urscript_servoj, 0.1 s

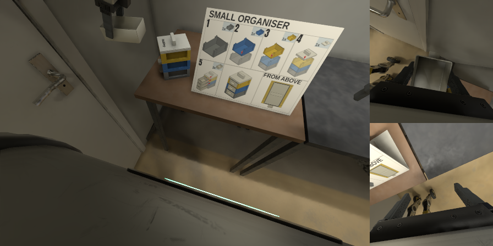R joints 109 69 -107 96 -85 88 39, 446 -389 1068, 5 -1 -100, -22 -97 0, 110. L joints 112 45 -117 74 -89 95 124, 517 387 1095, -5 34 -94, 99 15 0, 77. Torso joints 484. Base. Head 17 60. Camera 103 20 1340, 47 15 -87, 30 -96 0
servoj([1.9005, 1.2119, -1.8624, 1.6792, -1.4877, 1.5368, 0.6754]) # right
rq_move(0) # right
servoj([1.9630, 0.7834, -2.0450, 1.2994, -1.5475, 1.6637, 2.1571]) # left
rq_move(76) # left
set_torso([0.484])
set_base([0.000, 0.000, 0.0000])
set_head([0.3002, 1.0511])

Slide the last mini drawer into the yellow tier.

servoj([1.9486, 0.7759, -2.0460, 1.2815, -1.5461, 1.6573, 2.1712]) # left
rq_move(99) # left
set_base([0.000, 0.000, 0.0002])
